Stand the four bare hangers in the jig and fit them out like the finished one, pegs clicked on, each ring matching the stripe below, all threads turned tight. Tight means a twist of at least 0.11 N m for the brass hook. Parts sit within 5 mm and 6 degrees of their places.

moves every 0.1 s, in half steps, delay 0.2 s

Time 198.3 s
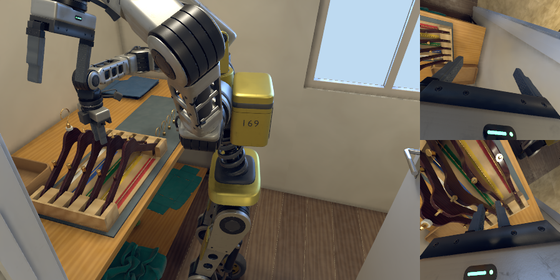C533 R410638463499600500576501435024e437593533 L429555381478592468478463410110e491531353

R541504621500488497500
R544512621501488498500
R547518618501488498500
R549524614501488498500
R553528613501488498500e610502580
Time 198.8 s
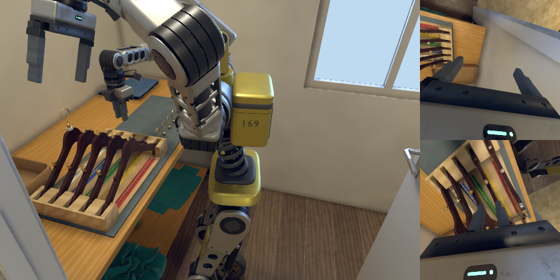C533 R421638496499600500583500444024e457595562 L429555381478592468478463410110e491531353

R556530612500490500500
R558530609500490500500
R561532606501488498500
R562534604501488498500
R565538604500488500500
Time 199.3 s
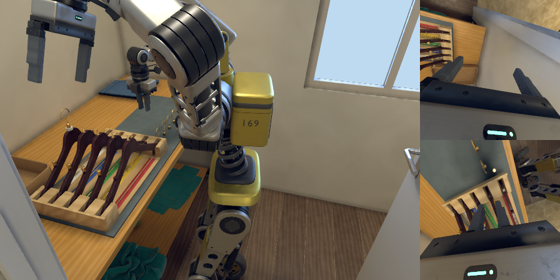C533 R438646529500600500589500454024e490595579 L429555381478592468478463410110e491531353

R569540602500488500500
R569544597501490498500
R570548593501490498500
R570556590500488500500e591476479
R567564583502488501500
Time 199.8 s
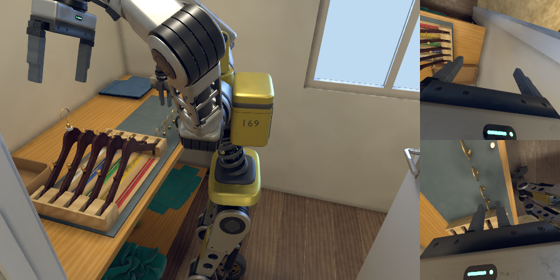C533 R457658556500600500593499464024e523588579 L429555381478592468478463410110e491531353

R558576569502492501500
R547586550500496500500
R527578528500498500500
R510560510
R503532502
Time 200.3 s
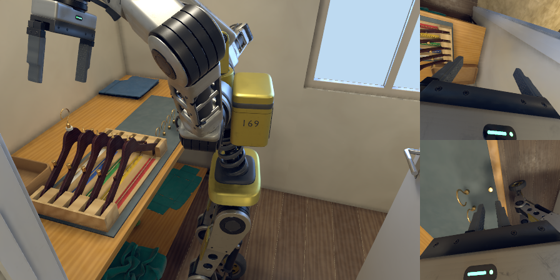C533 R471677571500600499595500470024e532585576 L429555381478592468478463410110e491531353

R500510500
hold
hold
hold
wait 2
R498498499
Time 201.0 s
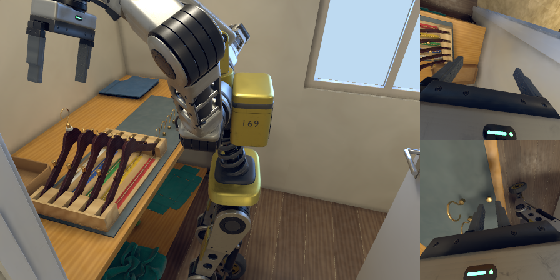C533 R471683572500600500595500470024e530585577 L429555381478592467478463410110e491531353

hold
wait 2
R499524502
R499548504
R500552503
R500540500
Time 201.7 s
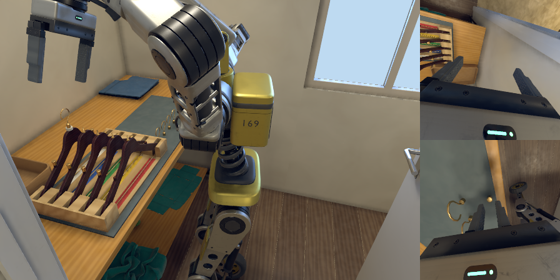C533 R471686572500600500595500470024e526587578 L429555381478592468478463410110e491531353

R500522500
R500508500500500500476
R500502500
hold
hold
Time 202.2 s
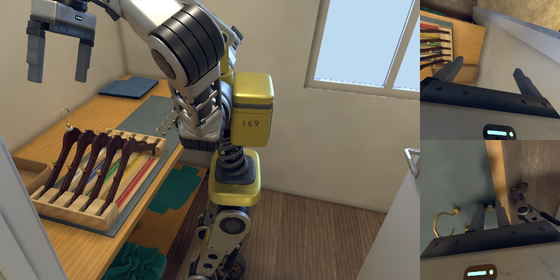C533 R471693572500600500595500470014e523589579 L429555381478592467478463410110e491531353

R500496500
R498478499
R494456495
R473434480e516498495
R450422457e500508500
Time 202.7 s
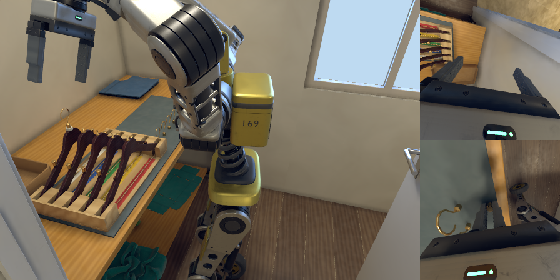C533 R470687571500600500595500470013e525587579 L429555381478592467478463410110e491531353

R431426438e470520507
R423436422
R423442409
R428446403
R437448397
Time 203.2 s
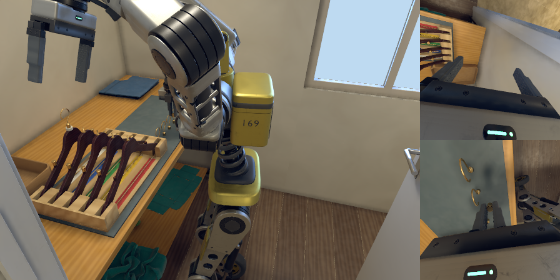C533 R451668552500600500595500470013e516592581 L429555381478592467478463410110e491531353

R446450392
R454452388
R462456384
R471462378500500500500e379504464
R482470374
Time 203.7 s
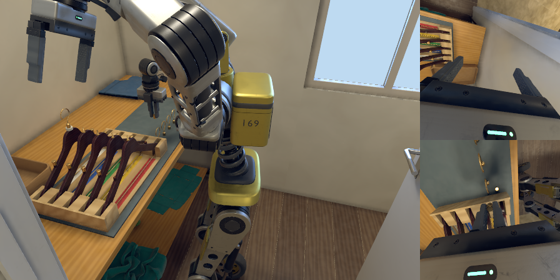C533 R437655521500600500595500470013e487597578 L429555381478592467478463410110e491531353

R492482374
R501496383
R504518418
R505532454
R503524482
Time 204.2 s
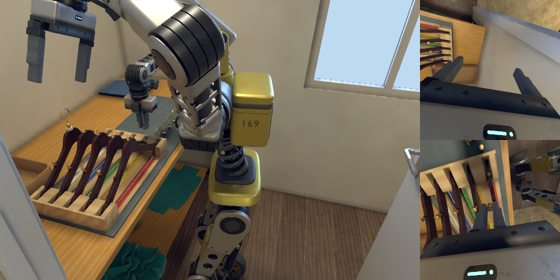C533 R436653494500600501595500470013e458599563 L429555381478592467478463410110e491531353

hold
R500502500
hold
R500502500
R499510502
R499520504
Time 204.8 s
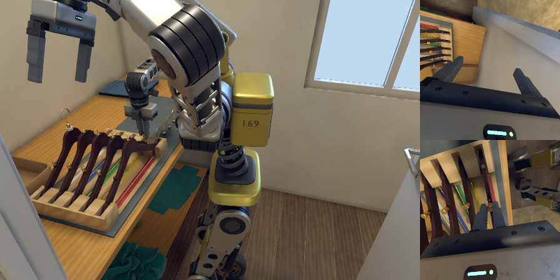C533 R436656492500600500595500470013e457601561 L429555381478592467478463410110e491531353

R499520504
R499516502
R500512500
R500510500
R500510500
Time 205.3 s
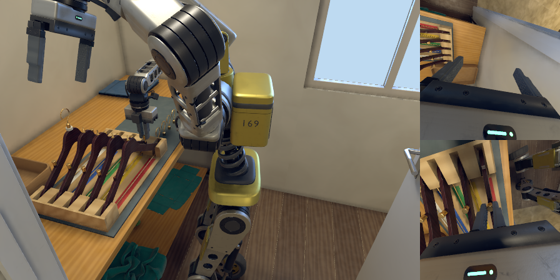C533 R436661493500600500595500470013e458603562 L429555381478592467478463410110e491531353

R500508500
R502506501
R502506501
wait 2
R500512500
R500514500
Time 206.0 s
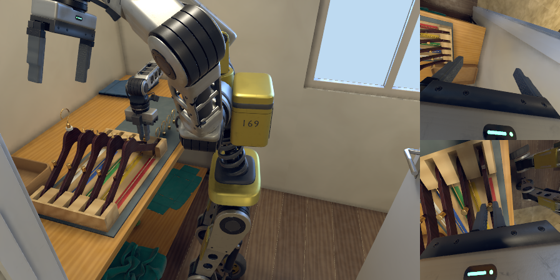C533 R436662493500600500595500470013e458604562 L429555381478592467478463410110e491531353

R500508500
R500502500
R500500500
R500500500500500500510
hold
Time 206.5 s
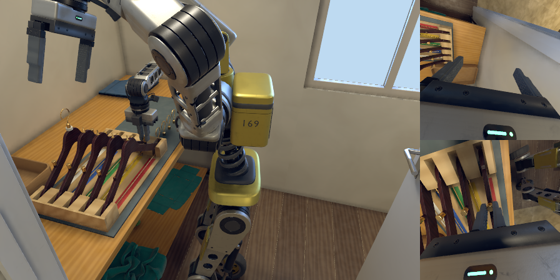C533 R436662493500600500595500470013e458604561 L429555381478592468478463410110e491531353

hold
hold
R500498500
R500484500
R500468500
